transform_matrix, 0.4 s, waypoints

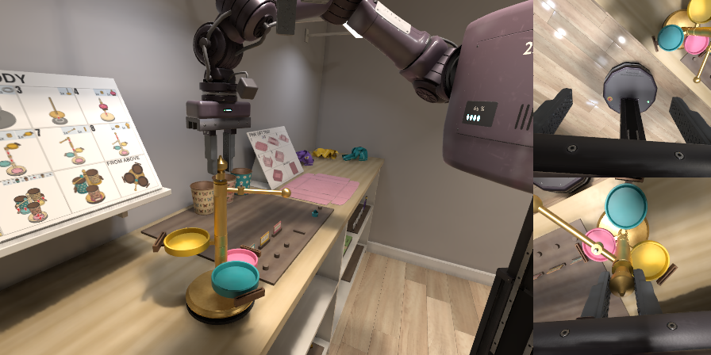R 581 -116 307, 0 0 -100, 80 60 -1, 25. L 499 118 521, 0 0 -100, 0 -100 0, 110. Base. Camera 557 398 443, -12 -95 -29, -99 12 4
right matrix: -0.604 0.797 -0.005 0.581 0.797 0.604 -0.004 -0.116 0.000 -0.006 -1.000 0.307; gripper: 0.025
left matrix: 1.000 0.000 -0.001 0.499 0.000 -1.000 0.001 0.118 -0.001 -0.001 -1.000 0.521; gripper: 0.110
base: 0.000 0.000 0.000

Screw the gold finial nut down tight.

right matrix: -0.176 0.984 -0.006 0.581 0.984 0.176 -0.002 -0.116 -0.001 -0.006 -1.000 0.305; gripper: 0.000
